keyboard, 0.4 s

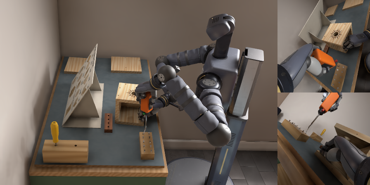R 105 1054 1342, -58 66 -48, -50 -75 -43, 0, tips 14 52 121, 22 57 126, 3 55 127, -13 50 122, -28 49 109. L 98 850 1205, 4 100 0, 77 -3 -63, 36, tips 14 -20 124, 23 -70 125, 6 -70 125, -10 -43 56, -22 -42 51. Base. Camera 1093, 4 55 83, 100 -8 0

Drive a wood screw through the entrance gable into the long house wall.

R> f1 L> f1 x15 thumb 2 -1 0
